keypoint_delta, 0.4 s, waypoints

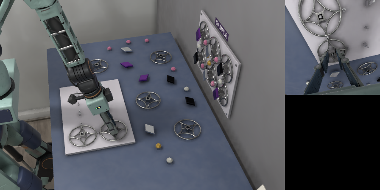R -123 969 905, 27 96 6, -23 0 97, 27. Base. Camera 1010, -1 67 74, 100 1 0

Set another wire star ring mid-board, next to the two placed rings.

R512472501501501495496501505 B500500500
